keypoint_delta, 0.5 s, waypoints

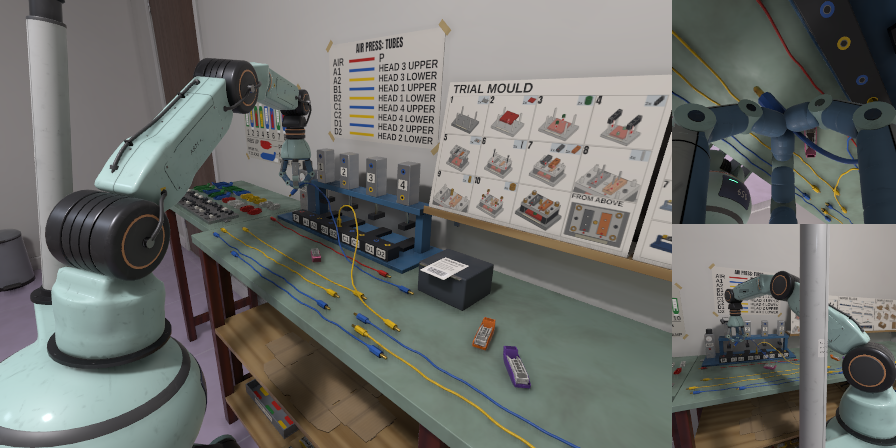R -127 282 1125, -3 100 -6, 89 0 -45, 1, tips 0 -7 130, 9 3 133, -8 4 133. Base. Camera 438, -1 34 94, 100 2 0

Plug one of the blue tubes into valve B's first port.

R514539498636469455624451463t500506496i487494490m513493489 B500500500
